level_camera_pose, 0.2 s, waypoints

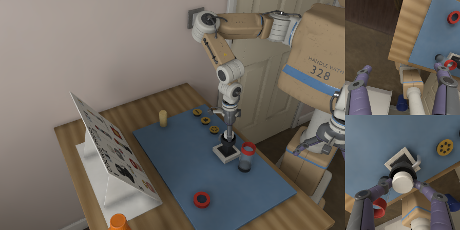R 225 844 847, 10 99 -1, 19 -1 98, 34, tips 0 -25 146, 0 25 146. L 418 650 527, 0 100 0, -76 0 65, 126, tips 0 75 146, 0 -74 147. Base. Camera 978, -1 65 76, 100 2 0
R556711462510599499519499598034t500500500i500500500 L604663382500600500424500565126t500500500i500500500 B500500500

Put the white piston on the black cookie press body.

R556711462510599498519500598036t500498500i500502500 L604662382500600500424500565126 B499500500
